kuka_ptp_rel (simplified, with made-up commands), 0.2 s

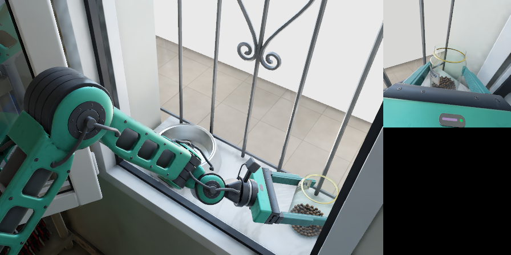R joints 2 47 -11 104 44 -28 46, 989 -420 92, 61 -75 -25, -78 -63 0, 99. Camera 385 -485 840, 58 42 -69, 59 -80 1

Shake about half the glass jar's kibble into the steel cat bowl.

PTP_REL {A1 -0.02, A2 -0.48, A3 -0.04, A4 0.11, A5 -0.16, A6 0.20, A7 -0.33}
GRIP(88.8)
